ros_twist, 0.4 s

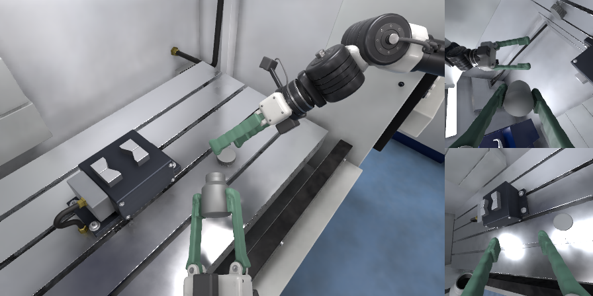R 545 -265 164, 50 45 -73, 2 -86 -52, 78. L 458 -124 197, 66 -71 25, 71 48 -51, 47. Camera 308 65 630, 39 -51 -77, -76 -65 5

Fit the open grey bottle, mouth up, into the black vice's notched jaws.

right_twist: {linear: {x: -0.038, y: 0.084, z: 0.104}, angular: {x: 0.57, y: 0.45, z: 0.03}}
right_gripper: {position: 0.078}
left_twist: {linear: {x: 0.000, y: 0.000, z: 0.000}, angular: {x: 0.00, y: 0.00, z: 0.00}}
left_gripper: {position: 0.037}
